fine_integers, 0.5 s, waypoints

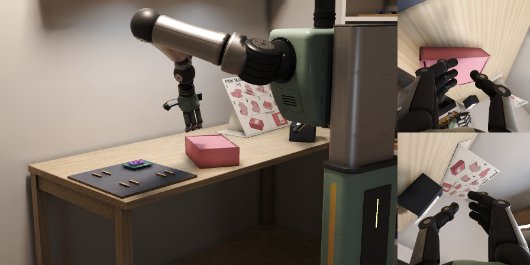R 579 -392 142, 97 -21 -10, 22 65 73, 18, tips 0 -19 145, 23 17 146, 0 17 146, -23 17 146. L 600 123 159, 35 -33 -88, 89 -18 43, 24, tips 0 22 145, 23 -20 147, 0 -19 146, -23 -20 147. Base. Camera -1130 1235 563, 81 -54 -21, -55 -83 -1
57881,-39202,14223,8367,14731,4537,1839,0,-1868,14510,2303,1657,14630,0,1741,14646,-2303,1732,14643,60017,12285,15878,20885,16163,1110,2371,0,2196,14510,2303,-2026,14694,0,-1945,14643,-2303,-1973,14670,0,0,0

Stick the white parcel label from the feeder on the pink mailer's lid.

53719,-51505,11925,14088,9586,7642,1752,0,-1842,14465,2303,1692,14594,0,1719,14612,-2303,1686,14610,60611,10317,16091,25284,10107,2392,2437,0,2206,14489,2303,-2063,14643,0,-1972,14651,-2303,-1939,14676,5,11,2
